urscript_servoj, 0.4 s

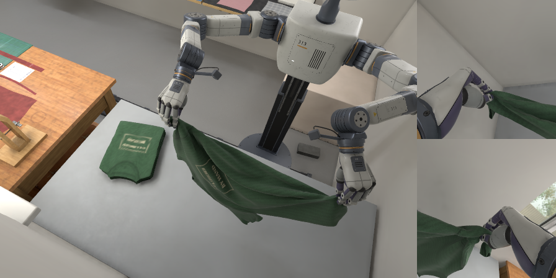R joints 99 50 -80 79 65 -51 30, 749 -307 611, 42 4 -91, 90 9 42, 1, tips 13 36 125, 21 52 126, 3 53 127, -13 48 122, -27 49 109. L joints 116 27 -107 71 58 -78 78, 753 242 613, 29 19 -94, -80 -50 -34, 0, tips 16 -37 125, 21 -52 126, 9 -51 126, -13 -47 122, -28 -49 109. Torso joints 906. Base. Camera 1159 -1 1299, -50 -22 -84, -45 89 4
servoj([1.7291, 0.8734, -1.3991, 1.3790, 1.1291, -0.8983, 0.5279]) # right
rq_move(252) # right
set_thumb([0.013, 0.036, 0.125]) # right
set_index([0.021, 0.052, 0.126]) # right
set_middle([0.003, 0.053, 0.127]) # right
set_ring([-0.013, 0.048, 0.122]) # right
set_little([-0.027, 0.049, 0.109]) # right
servoj([2.0194, 0.4703, -1.8712, 1.2390, 1.0061, -1.3634, 1.3605]) # left
rq_move(255) # left
set_thumb([0.016, -0.037, 0.125]) # left
set_index([0.021, -0.052, 0.126]) # left
set_middle([0.009, -0.051, 0.126]) # left
set_ring([-0.013, -0.047, 0.122]) # left
set_little([-0.028, -0.049, 0.109]) # left
set_torso([0.906])
set_base([0.000, 0.000, 0.0000])

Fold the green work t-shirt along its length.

servoj([1.7234, 0.8383, -1.3978, 1.3336, 1.1254, -0.8857, 0.5195]) # right
rq_move(255) # right
set_thumb([0.021, 0.079, 0.101]) # right
set_index([0.018, 0.026, 0.113]) # right
set_middle([0.005, 0.039, 0.119]) # right
set_ring([-0.013, 0.047, 0.122]) # right
servoj([2.0052, 0.4640, -1.8735, 1.2046, 0.9909, -1.3371, 1.3497]) # left
set_thumb([0.021, -0.081, 0.100]) # left
set_index([0.019, -0.025, 0.113]) # left
set_middle([0.005, -0.038, 0.118]) # left
set_ring([-0.013, -0.047, 0.121]) # left
set_base([0.000, 0.000, 0.0005])
